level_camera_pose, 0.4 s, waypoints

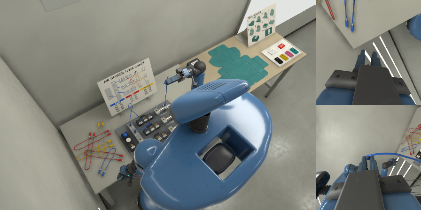R 96 1039 811, -87 3 -50, -16 93 33, 11. L -184 1494 382, -51 85 -14, 85 48 -22, 22. Base. Camera 1586, 3 85 53, 100 -4 0
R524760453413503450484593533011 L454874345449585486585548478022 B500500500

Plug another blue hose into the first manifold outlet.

R502757428447500415462589524000 L454873345449585487585547478022 B500501500
